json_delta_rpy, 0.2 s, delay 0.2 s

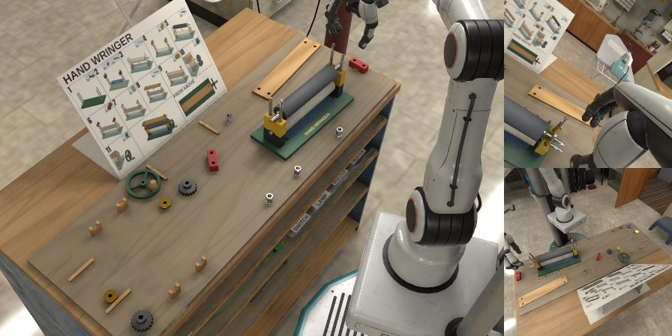R 369 -508 194, 1 1 -100, 92 -39 0, 66, tips 22 23 177, 33 110 178, 9 110 178, -14 57 93, -31 56 83. Camera 212 754 1172, 20 -59 -78, -94 -33 1

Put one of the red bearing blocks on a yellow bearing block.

{"arm": {"position": {"x": -13.8, "y": -35.2, "z": -24.3}, "rotation": {"roll": 0.2, "pitch": -0.2, "yaw": -0.3}}}
